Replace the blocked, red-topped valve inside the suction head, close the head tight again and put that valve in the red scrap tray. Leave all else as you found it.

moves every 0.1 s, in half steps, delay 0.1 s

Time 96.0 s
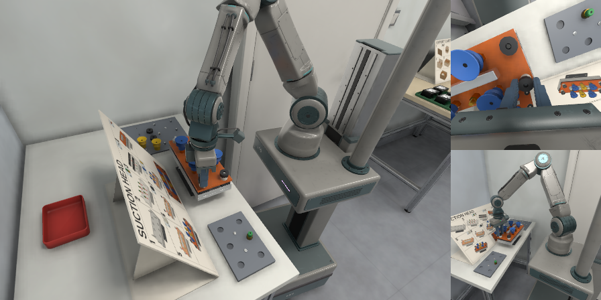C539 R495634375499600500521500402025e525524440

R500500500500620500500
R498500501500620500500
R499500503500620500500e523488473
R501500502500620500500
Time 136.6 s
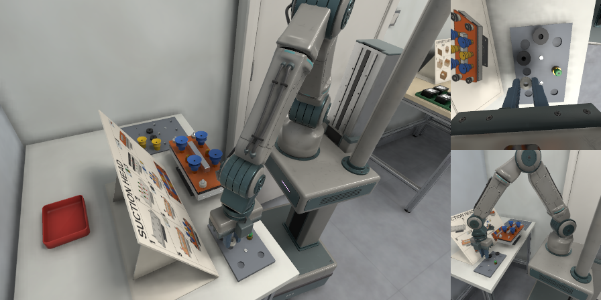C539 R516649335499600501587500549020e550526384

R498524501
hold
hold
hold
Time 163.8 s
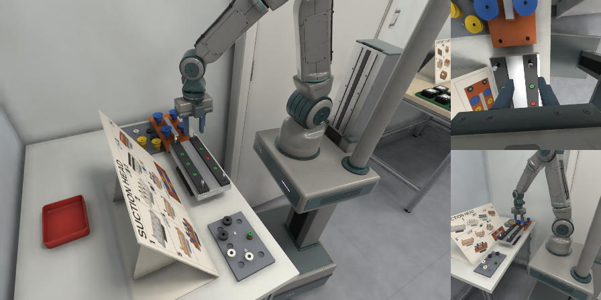C539 R487630423499600500588501548042e551512423

R554524422
R540524445
R521514472
R507504492
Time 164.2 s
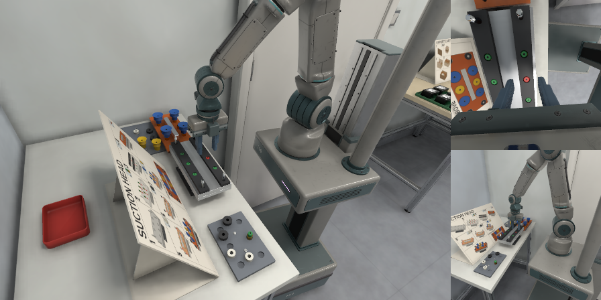C539 R497634408499600500588500548042e555511421

R500500500
hold
R500502500
R500516500
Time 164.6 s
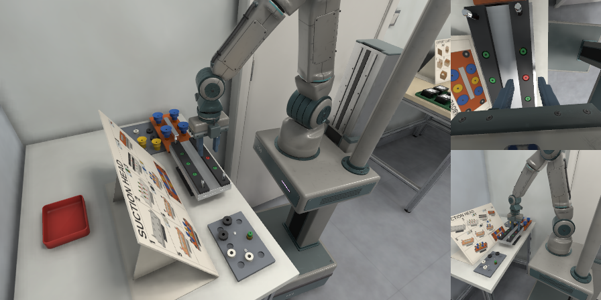C539 R497635408500600500588500548042e555511420

R500530500
R500534500
R500528500
R501516502
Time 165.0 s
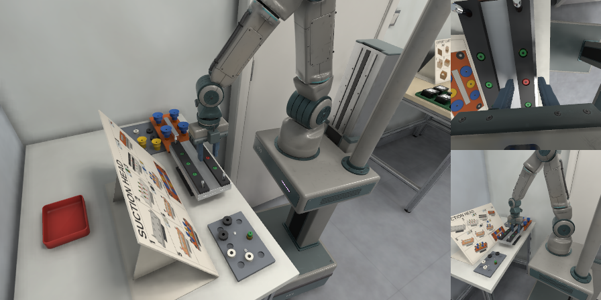C539 R497640407500600500588500548042e552512418

hold
hold
R500498500500500500460
R498500501500500500460
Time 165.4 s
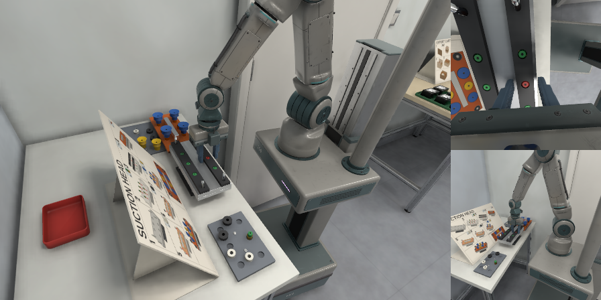C539 R497642408500600500588500548042e550513417

R498500501500500500464
hold
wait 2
R499480498
R499458498
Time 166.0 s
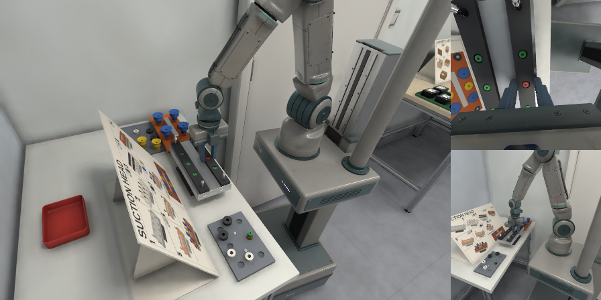C539 R497642408500600500588500548030e550513417

R500444500
R499444503
R486448515
R469452534
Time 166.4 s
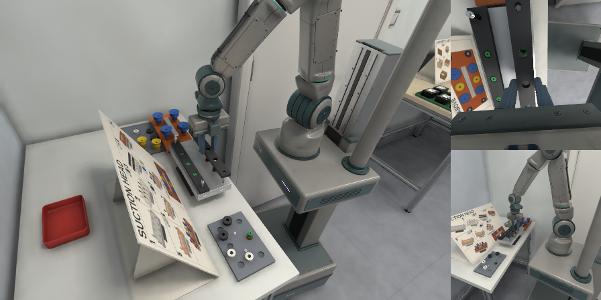C539 R497631408499600500588500548030e557510422

R446464562
R426474580
R416484590
R414492594
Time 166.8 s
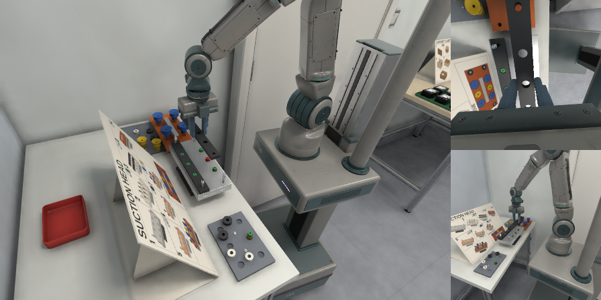C539 R487623419500600500588500548030e556511424

R415498596
R415500593
R414504591
R416510590
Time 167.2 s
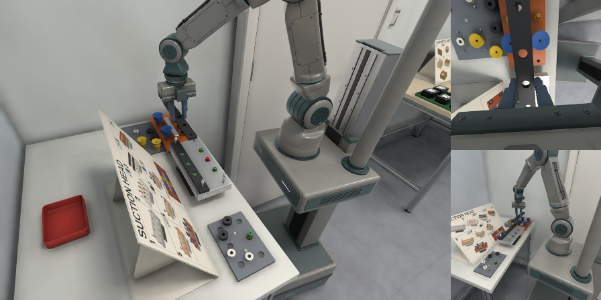C539 R469622439500600500588500548030e540516424

R425522585
R436534572
R461552544
R484564516
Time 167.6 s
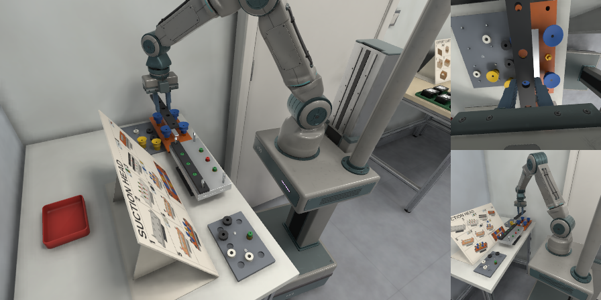C539 R453627457500600500588500548030e523525428

R499560498
R502546496
R502524499
R500508500
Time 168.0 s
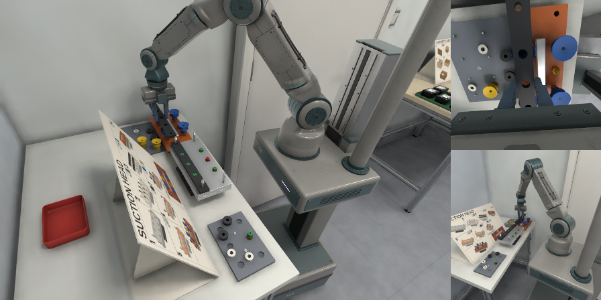C539 R451639459500600500588500548030e517530429

hold
hold
R500504500500500500512
hold
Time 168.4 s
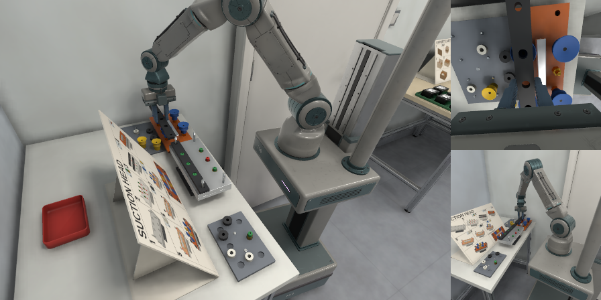C539 R451639459500600500588500548030e516530430

R499502498
hold
R501484497
R503460498
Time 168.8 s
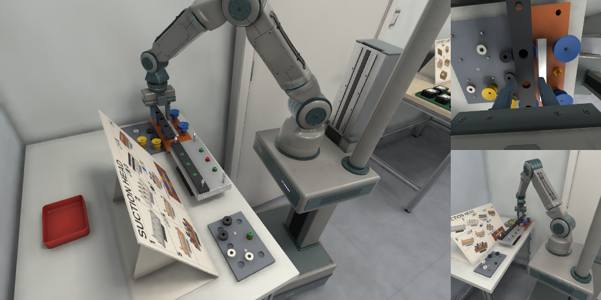C539 R450640459500600500588500548042e516530429

R520444479
R545444451
R566458427500498500484
R578472415
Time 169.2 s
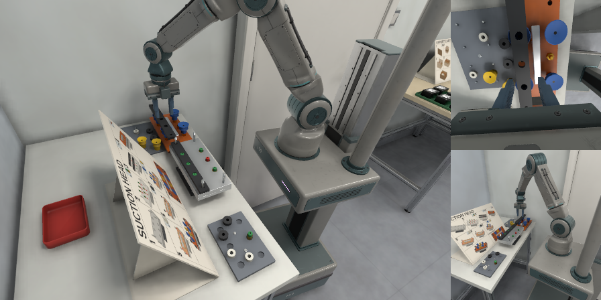C539 R457629452499600500588500548042e524524427

R582486411
R584494410
R584502410
R584508410
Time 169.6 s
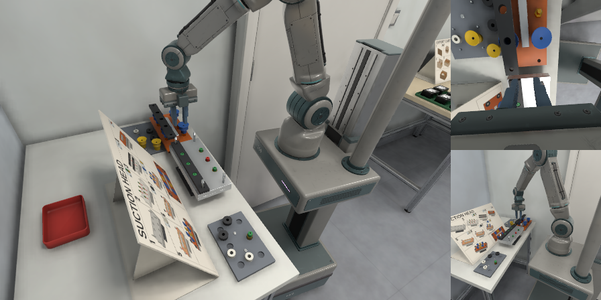C539 R474626433499600500587501549026e542515423

R582516411
R580524412
R570530422
R554532441
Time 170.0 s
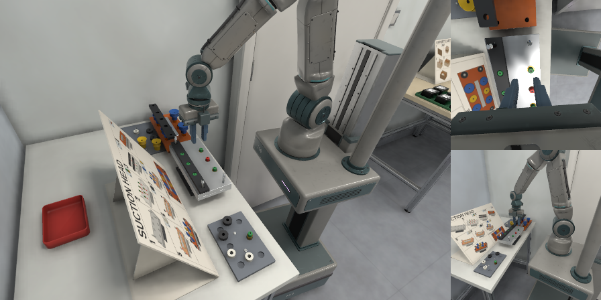C539 R491631414499600500587500549026e554511422

R534524464499498498500
R516512484
R502502496
hold
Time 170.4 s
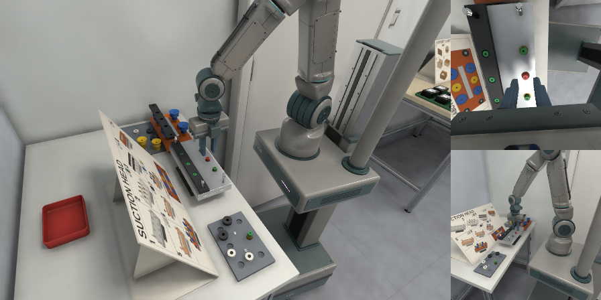C539 R497635408500600500587500549026e555511420

hold
R500516500
R500530500
R500534500
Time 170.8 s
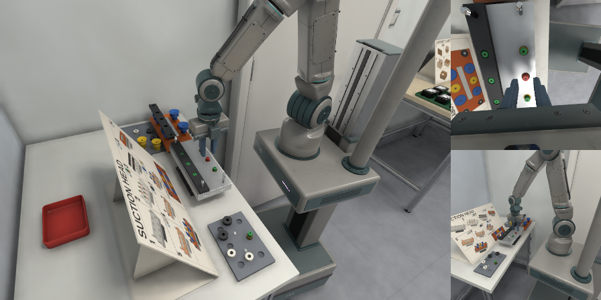C539 R497637408500600500587500549026e554511419

R500528500
R501518502
hold
R500500500
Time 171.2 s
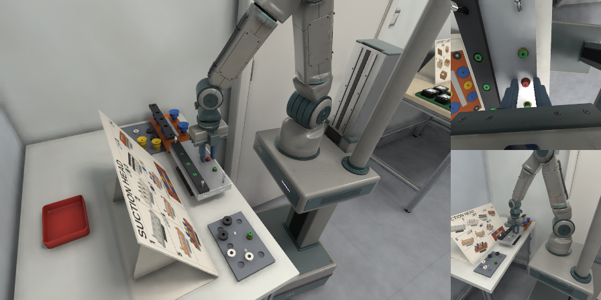C539 R497642408500600500587500549026e550513416

hold
R499498498500500500474
hold
R500500500
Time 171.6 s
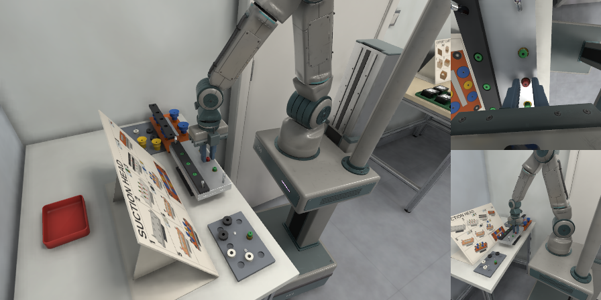C539 R497642407500600500587500549012e550513416

hold
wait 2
R500476500
R502450496
R514432476
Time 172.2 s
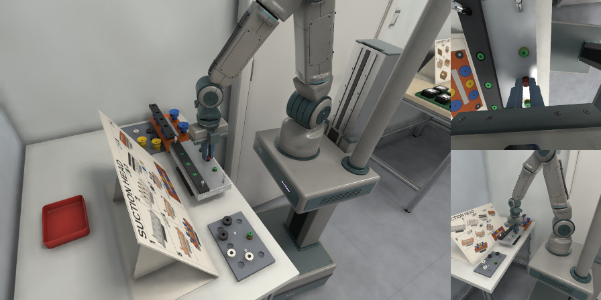C539 R497639407500600500587500549011e551513417

R527430452
R542442425
R554458406500500500500
R560476396
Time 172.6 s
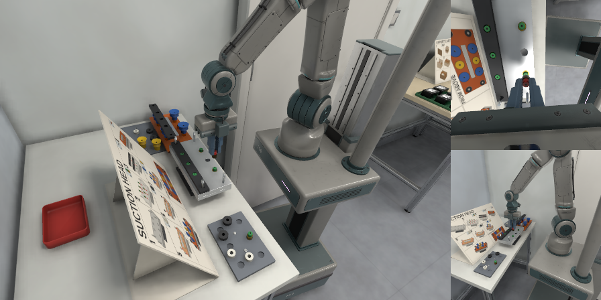C539 R504625396500600500587500549011e563509423

R560486393
R560492393
R562498392
R562508392
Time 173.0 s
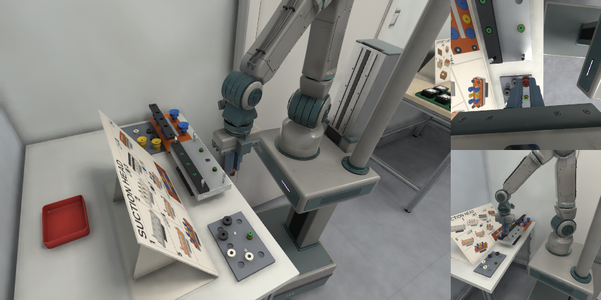C539 R517622373499600500587500549011e567509421

R559514391
R559524394
R557536400
R548556416
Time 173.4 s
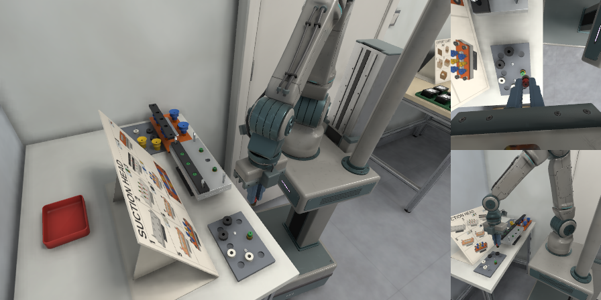C539 R530626351500600500587500549011e565511410

R536576435
R518590464
R505594488
R498576501
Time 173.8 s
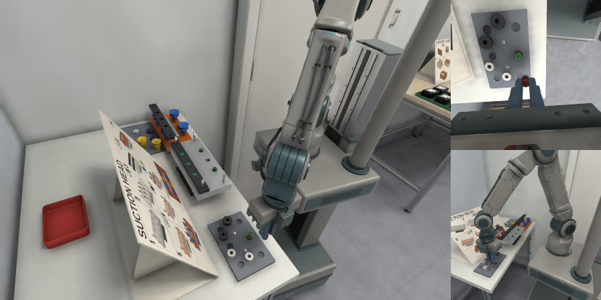C539 R537642339500600500587500549011e562517394

R499552503
R499524503
hold
R498502501
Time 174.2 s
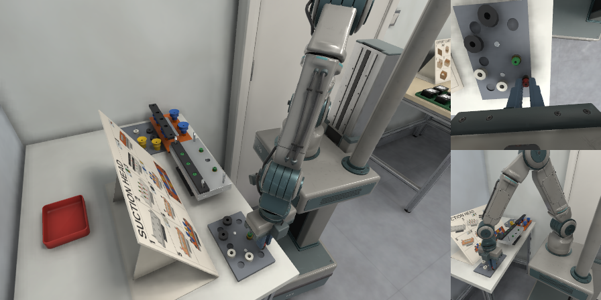C539 R536652339500600500587500549011e559522386

hold
R500502500501500502515
hold
R500500500500500500500
hold
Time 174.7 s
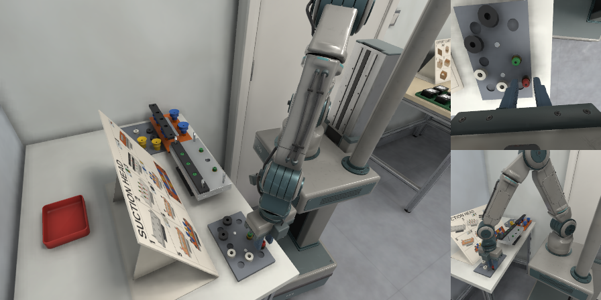C539 R536652339499600500587501549026e559522385

R500496500
R500482500
R498468504
R486466515
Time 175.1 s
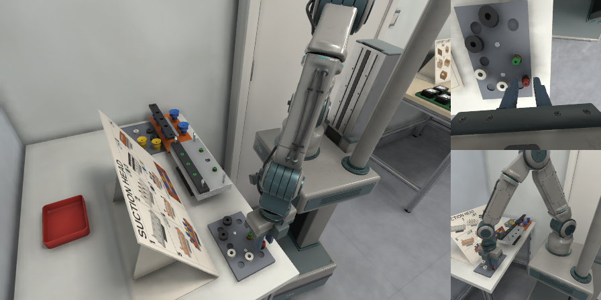C539 R536651339499600500587501549026e560522387

R473474525
R465490532
R466500534
R478504522
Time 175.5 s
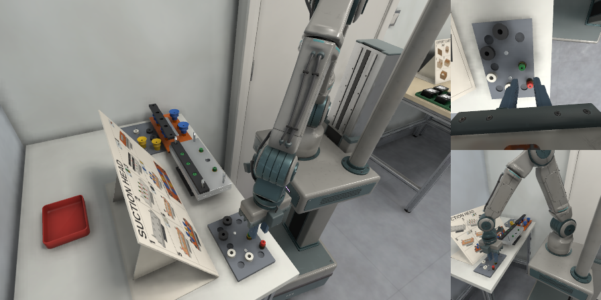C539 R532645343499600500587501549026e559519392

hold
hold
hold
R500516500
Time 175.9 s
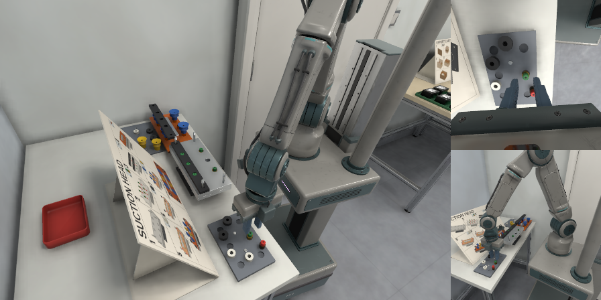C539 R529646346499600500587501549026e558519393

R500532500
R500536500
R500528500
R501516502
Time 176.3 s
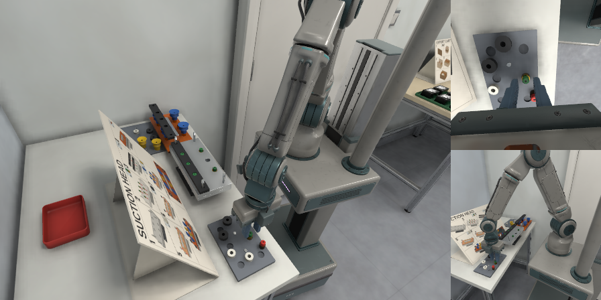C539 R529651346499600500587500549026e556521390

hold
hold
R500500500500500500474
hold
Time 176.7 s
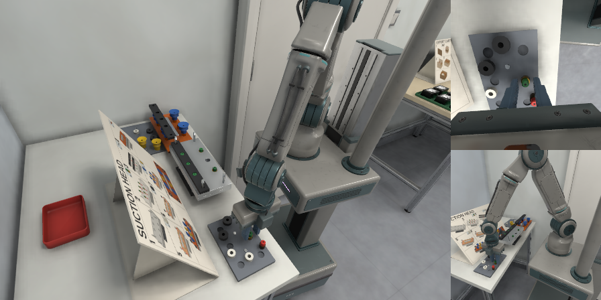C539 R529653346499600500587501549026e555522388

hold
hold
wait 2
R500472500
R500440500
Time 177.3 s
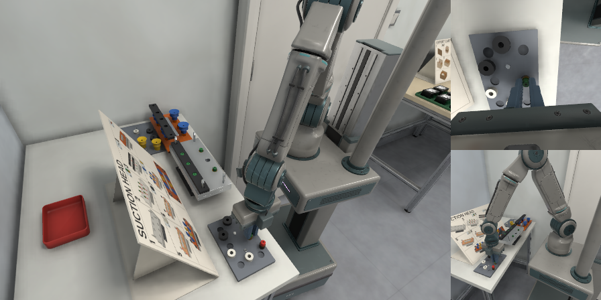C539 R529653346499600500587501549011e555522388

R499408503
R494394510
R479400540
R463422572
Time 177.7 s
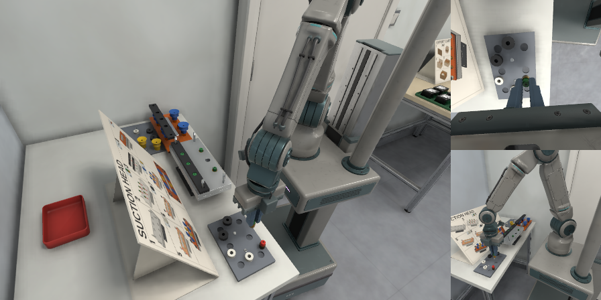C539 R528636347499600500587501549011e561515400

R450450596
R442470608
R443486612
R444498614
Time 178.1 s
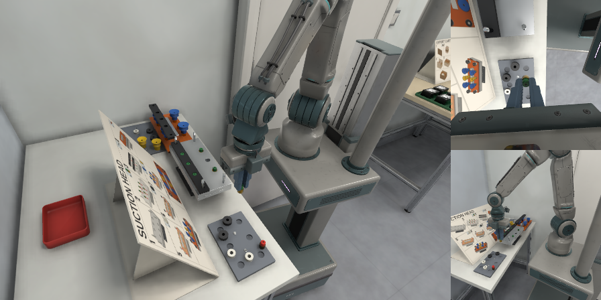C539 R519624365499600499587501549011e565510416

R444510614
R443518612
R443530609
R446540603
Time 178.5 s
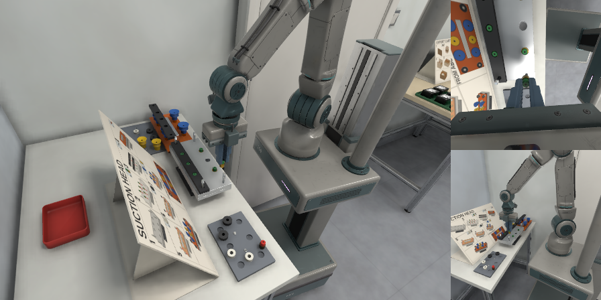C539 R507625389500600500587501549011e565509423

R457544581
R472538556
R487524529
hold
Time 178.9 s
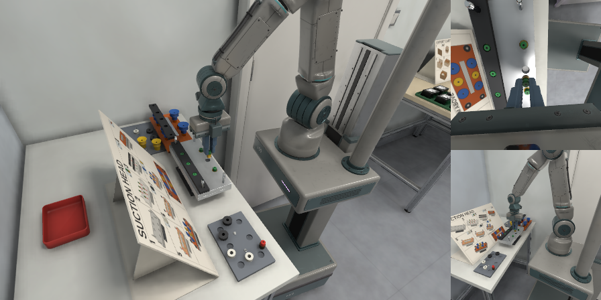C539 R498633407500600500587500549011e556511421

hold
hold
hold
R499510498
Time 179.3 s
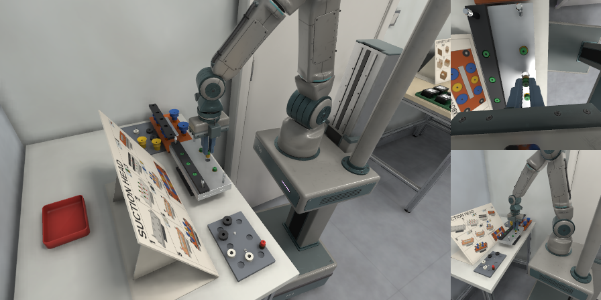C539 R497634408499600500587501549011e555511421

R499520498502500499500
R500524500
R500520500
R501512502
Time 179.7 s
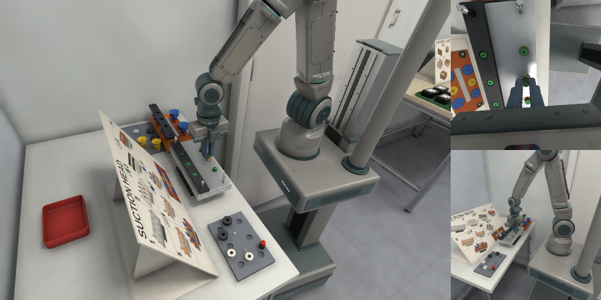C539 R497638407500600501587500549011e553512419

hold
hold
R500500500
R500502500
R500510500
